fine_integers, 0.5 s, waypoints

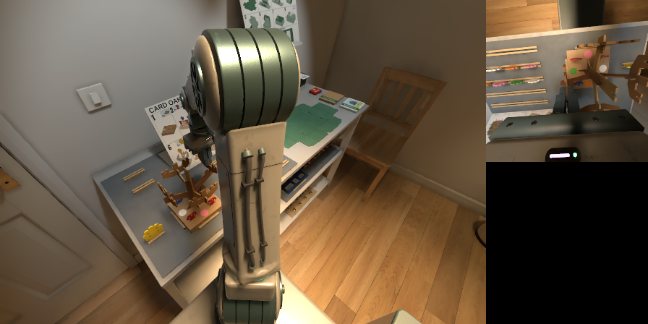R 424 -172 199, -1 0 -100, 0 100 0, 3. Base. Camera -18 93 684, 51 -50 -70, -70 -72 0
42417,-17194,19898,19,-31337,-71,334,0,0,0

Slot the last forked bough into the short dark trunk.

42354,-17227,18840,172,-31333,-67,0,6,-4,-1
